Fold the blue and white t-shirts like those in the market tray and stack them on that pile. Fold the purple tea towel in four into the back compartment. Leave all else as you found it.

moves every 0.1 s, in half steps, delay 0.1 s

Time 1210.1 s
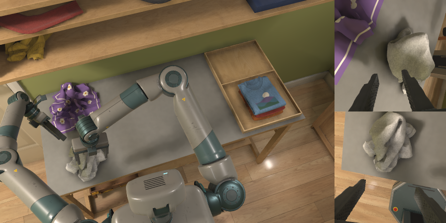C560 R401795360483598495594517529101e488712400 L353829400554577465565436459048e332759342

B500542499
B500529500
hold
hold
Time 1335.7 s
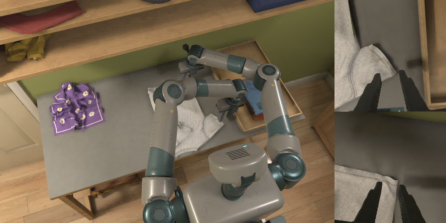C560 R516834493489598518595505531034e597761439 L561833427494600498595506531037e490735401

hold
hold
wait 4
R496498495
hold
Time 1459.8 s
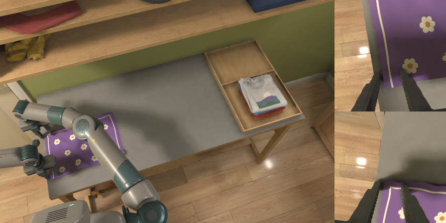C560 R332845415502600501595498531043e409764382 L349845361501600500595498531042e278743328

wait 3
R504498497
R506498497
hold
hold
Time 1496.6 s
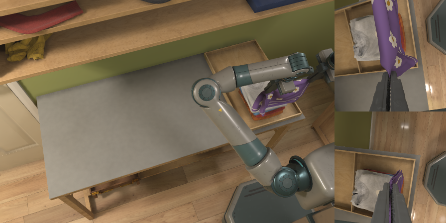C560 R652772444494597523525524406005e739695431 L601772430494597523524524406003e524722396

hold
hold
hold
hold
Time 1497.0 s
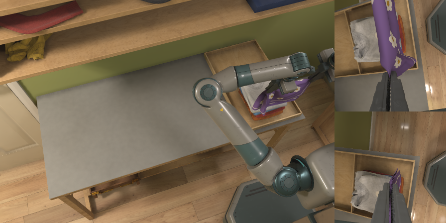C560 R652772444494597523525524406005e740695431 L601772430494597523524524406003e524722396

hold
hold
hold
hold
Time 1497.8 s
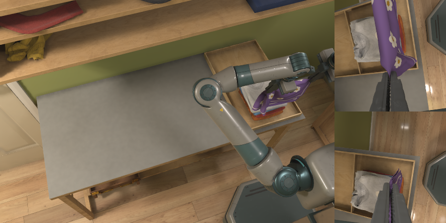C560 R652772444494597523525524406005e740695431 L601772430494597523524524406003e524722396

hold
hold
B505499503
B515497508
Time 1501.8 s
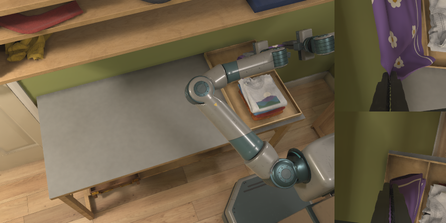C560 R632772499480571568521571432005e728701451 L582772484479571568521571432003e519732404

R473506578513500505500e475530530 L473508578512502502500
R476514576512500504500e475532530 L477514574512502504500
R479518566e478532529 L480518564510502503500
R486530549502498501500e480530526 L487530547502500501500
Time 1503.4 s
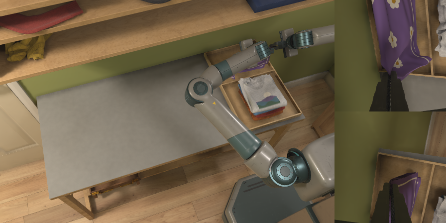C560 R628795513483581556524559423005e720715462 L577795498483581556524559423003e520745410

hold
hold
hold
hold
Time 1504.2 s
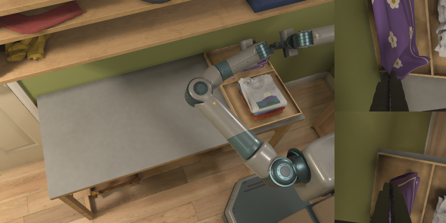C560 R628795513483581556524559423005e720715462 L577795498483581556524559423003e520745410

hold
hold
hold
hold
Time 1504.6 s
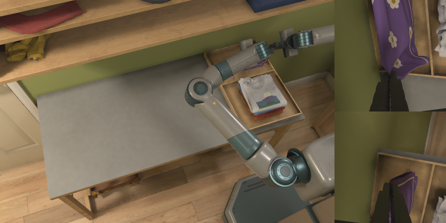C560 R628795513483581556524559423005e720715462 L577795498483581556524559423003e520745410

hold
hold
hold
hold
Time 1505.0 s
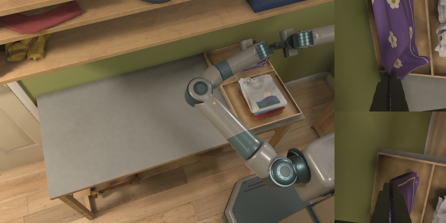C560 R628795513483581556524559423005e720715462 L577795498483581556524559423003e520745410

hold
hold
hold
hold
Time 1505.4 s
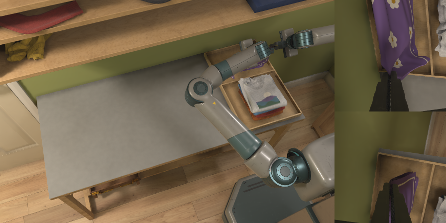C560 R628795513483581556524559423005e720715462 L577795498483581556524559423003e520745410

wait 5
R504502493498500499500 L503502495498500499500
R505510487496500498500 L504508488
R507520481493500496500 L507520483494500499500
R507528481490500497500 L506528480492500498500
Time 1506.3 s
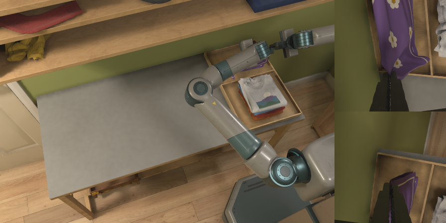C560 R628796512483581556524558422005e720715462 L577796497483581556524558422003e520745410

R506536485488500496500 L506536485490500497500
R504540493490500497500e487518511 L504540493488500496500
R499540502490500497500 L499542502490500497500
R497538510492500498500 L497538510490500497500
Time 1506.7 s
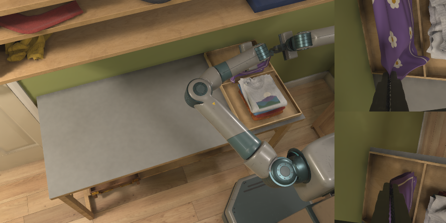C560 R629802511485585551525553419005e718717464 L578802495484585551525553419003e520748411

R493534517492500498500 L493532517493500496500
R493530526493500496500 L493528526493500496500
R491526531495500497500 L491526531
R490526533495500497500 L490526533496500500500
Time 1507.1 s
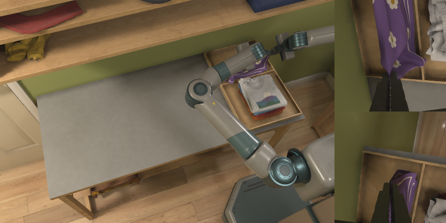C560 R628807513485587547526549417005e717720465 L577807498486587547526549417003e521751413

R490526533494500499500 L488526532496500500500
R491524531 L489526530494500499500
R491524531496500500500 L489526530
R489524530496500498500 L491524531495500497500
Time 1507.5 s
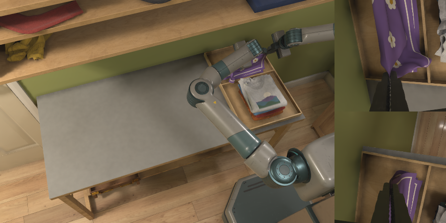C560 R626812519487589544526546415005e713726468 L575812504486589544526546415003e523754416

R489526530495500497500 L491524531
R489524530 L491524531496500498500
R493520526496500498500 L492520525496500498500
R494514520 L494514520
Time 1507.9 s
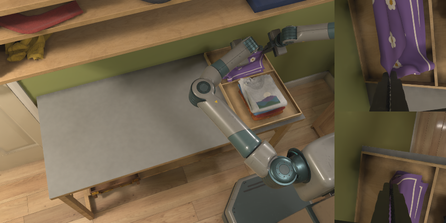C560 R624817525488590541527543414005e709730470 L574816509487590542526544414003e526757418

R497506510 L497506510
hold
hold
hold
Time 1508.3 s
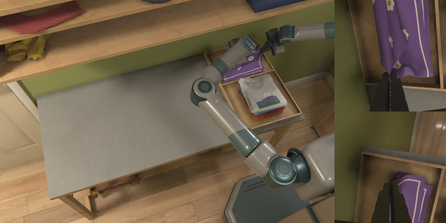C560 R624818527488591541527542414005e708731471 L573818512488590541527543414003e526758419

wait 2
R498504504497500501500 L499502502498500499500
R498508508 L498508508496500500500
R495516518496500500500 L496516516
R492522523495500497500 L492524523494500499500e524508519
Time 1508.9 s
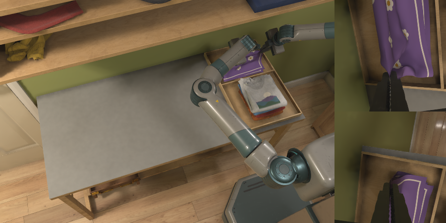C560 R623819528488591540527541413005e707733471 L573819512488591540527542413003e528759420

R492528529495500497500 L491528527e522514518
R490530528494500499500 L490530528495500497500
R490530528494500499500 L490530528495500497500
R490530528494500499500 L492530529495500497500
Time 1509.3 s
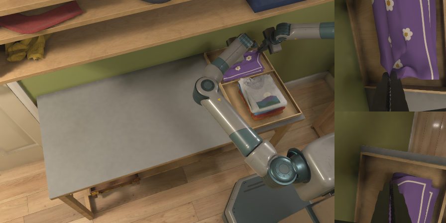C560 R622824533489592536527538412005e703738473 L571824517489592537527538412003e531761422

R492530529494500499500 L492528529494500499500
R492528529 L490530528494500499500
R490528528494500499500 L490528528494500499500
R490528528495500497500 L492528528494500499500
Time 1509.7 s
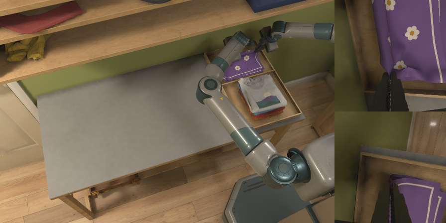C560 R620829538489594533527535410005e699744474 L570829522490594533528535410003e535764426

R492530529495500497500 L490528528495500497500
R491530527495500497500 L492530528493500496500
R492530529494500499500 L490530528493500496500
R490530528492500498500 L492530529492500498500
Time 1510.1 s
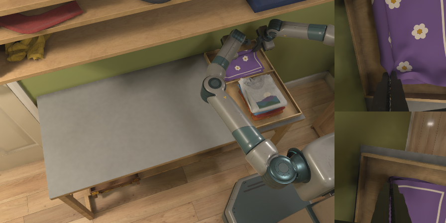C560 R619834543491595529528531409005e692751475 L568834527491595529528530409003e541767429

R492528529492500498500 L490530528494500499500
R492528528492500498500 L491528527492500498500
R492522523495500497500 L492522523494500499500
R493518517495500497500 L493516517494500499500
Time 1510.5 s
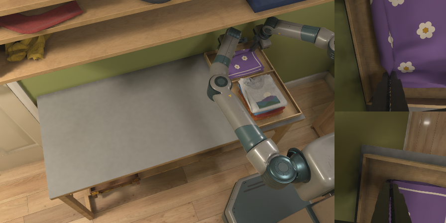C560 R617839548492597524528526408005e684758475 L566839532493597525528526408003e550771433

hold
R498506504498500499490 L499508502
hold
hold
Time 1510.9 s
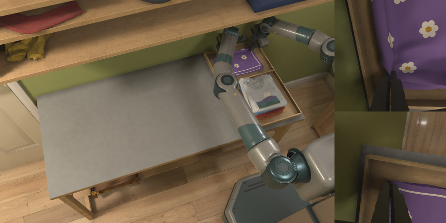C560 R616840550493597522529523407004e680761474 L566840534493597523528524407004e554771435

R501502498
hold
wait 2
R501502503503500499510 L500502500502498501510
R499500506504500500522 L500500504504498500522
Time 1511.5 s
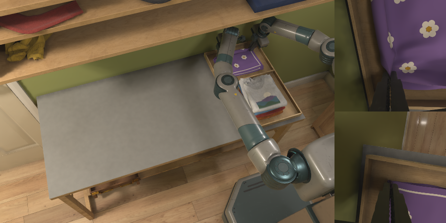C560 R616840550493597522529523407004e680761474 L566840534493597523528524407004e555771435

R495496513508500502500 L498496512506498501500
R495486518512500504500 L495486518510500503500
R495476518513502505500 L495476518513500505500
R496470516515502506500 L495470513513500505500
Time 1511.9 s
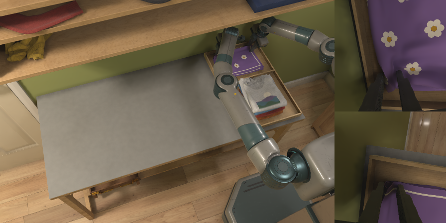C560 R615840552492596525529527408026e680761474 L565841536492597525529526408026e555772435

R498464508513500505500 L497464505513500505500
R500460500512500504500 L499460497510500503503
R504458493508500502500 L502458492510500503500
R503458486508500502500 L504458488508500502500
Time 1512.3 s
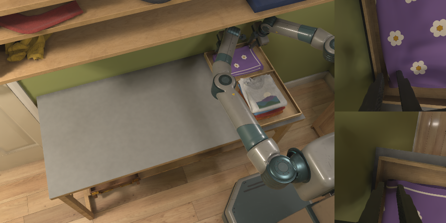C560 R615835554490594533527535410026e685755474 L565835538489594532528534410029e550769433

R506458485e518464496 L503460486506500501500e481476488
R507462483505500503500e519468498 L504462484506500501500
R505462482504500502500 L505462482
R506464480504500502500 L506462480504500500500
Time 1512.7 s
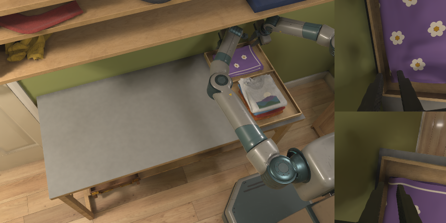C560 R616829552489592536527538412026e689749474 L565829537489593536528538412029e544764431

R507464479504500502500 L507464479
R508466477 L508466477504500502500
R508466475504500502500 L508466475
R509468473 L509468473504500502500
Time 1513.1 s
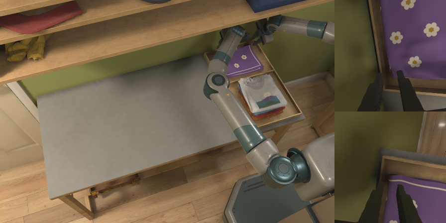C560 R616823549488592538527540412026e693743474 L566823533488592538528540413029e541761428

R510466472504500500500 L508468471
R509468469 L509468469503500499500
R510468467 L512468468503500499500
R511472465502500501500 L511470465504500502500
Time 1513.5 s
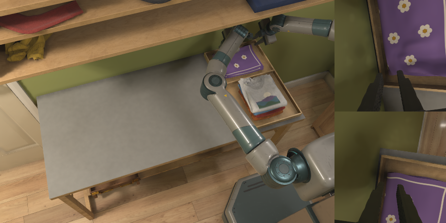C560 R618818545488591540526542413026e697738473 L567818529488591540527542413029e536758426

R512472464504500502500 L512472464
R512474464 L512474464504500502500
R512478468 L509478469
R509484473502500501500 L508484475
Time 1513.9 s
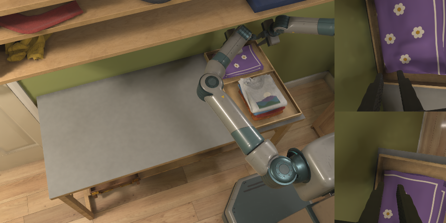C560 R619814539487590542526544414026e702733471 L569814524487590542527544414029e532756423

R505490482 L505490482
L503496490
hold
hold
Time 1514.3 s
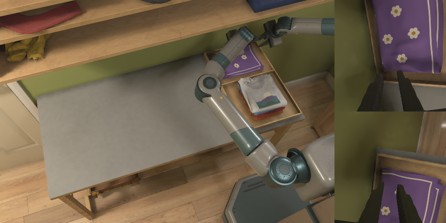C560 R620813537487590542526544414026e703732471 L570813521487590542527544414029e531755422

R505492487500500500505 L506492485502500501503e496494495
R510484472503500499511 L508482471504500502509e488486489
R518470448506500501500 L516470447505502503500e475478478
R523458429508500502507 L523458431508502502506
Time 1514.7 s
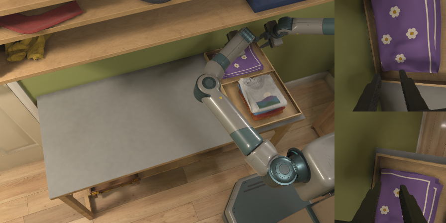C560 R621811534487589543526545415037e706729470 L571811518486589543527545415038e529753420

R527452417510500503500e544446476 L527452417510502503500
R530450412510500503506e543444473 L529450414510500503507
R528452411508500502500e542446472 L528452411510500503500
R528454411506500501507e540450471 L528452411507500504506
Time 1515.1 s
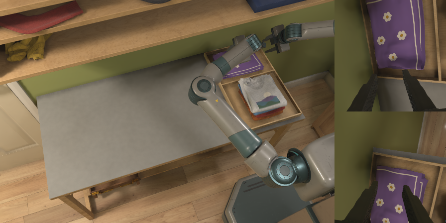C560 R625803520485586549525551418050e714719465 L575803505485586549525551418051e523748414

R528454411502500501500e537456472 L528454411502500501500
R529454409498500499506e534460473 L528452411496500500507
R531452410494500499500e533460472 L529452409492500498500
R529452409490500497507 L530452407492500498506
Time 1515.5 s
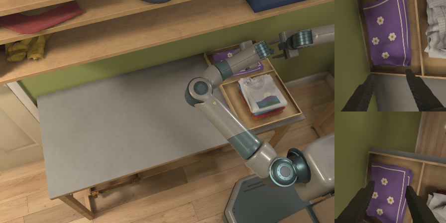C560 R630796506485586549525552418063e720712460 L579796490485586549525551418064e520743409

R530452407490500497500 L530452407490500497500
R530454407491500495507 L528454407490500497507
R530454407491500495500 L530454407490500497500
R530456407491500495506e524464467 L530456407490500497506
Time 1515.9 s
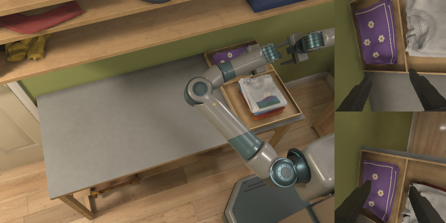C560 R634789491486588545526548416077e725705455 L584789476486588546526548416077e518737406

R530458407490500497500e525466465 L531458406490500497500
R529460405490500497506e523466465 L531460406488500496506e503460481
R529462405488500496500e521470468 L532460404488500496500
R529464405487500495506e520472470 L531462406487500495506
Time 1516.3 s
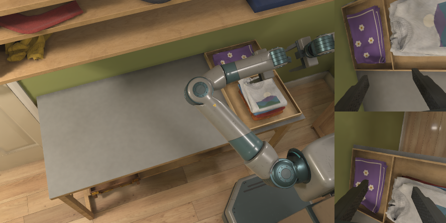C560 R639782476487590541527543414089e730699449 L588782461488590541526543414089e518731403

R531464406487500495500e520474470 L530464403487500495500
R532464404487500495506e520474470 L530466403486500497506
R532466404487500495500e520476470 L532466404486500497500
R531468401487500495506e518476469 L533466402486500497506
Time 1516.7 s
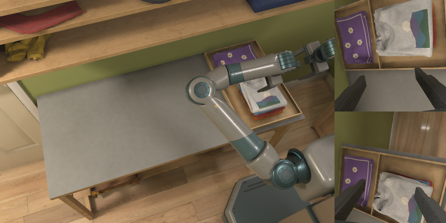C560 R644777461489593535528536411101e733695443 L593777446489593535527537411101e519724400

R531470401487500495500e518478469 L533468402487500495500
R529472405487500495503e516480470 L532470404487500495503
R525476418488500496500 L527476417488500496500
R521482439 L522480437490500497500
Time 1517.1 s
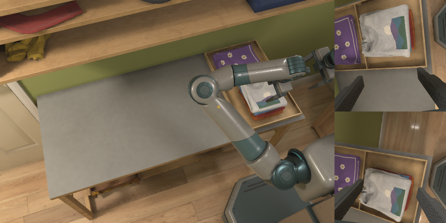C560 R648772446491595529528530409110e736691437 L597772431491595529528530409110e521718397

R513488462 L514488460
hold
R502498492498500499500
hold
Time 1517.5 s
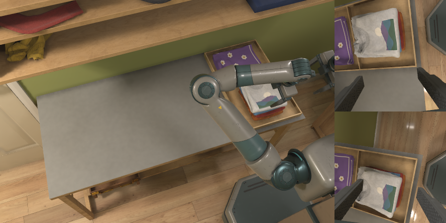C560 R650771442492596527528528408110e737690436 L599771426492596526528528408110e522716396

hold
hold
hold
hold
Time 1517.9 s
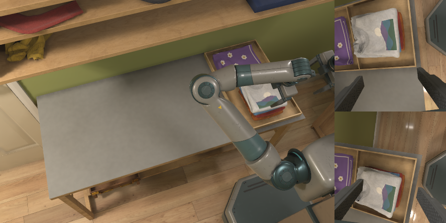C560 R650771441492596526529528408110e737690436 L599771426492596526528527408110e522716396

hold
hold
hold
hold
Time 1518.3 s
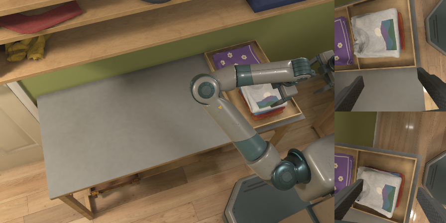C560 R650771442492596526529528408110e737690436 L599771426492596526528527408110e522716396

done
